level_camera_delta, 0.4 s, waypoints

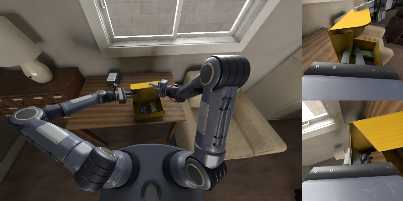R 1 507 498, -79 20 58, 5 96 -26, 2. L -119 582 467, 90 29 32, 33 0 -94, 14. Base. Head 0 54. Camera 1505, 0 81 58, 100 0 0

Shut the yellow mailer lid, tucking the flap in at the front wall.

R497500500500500501498 L506501507500500500501 B500500500
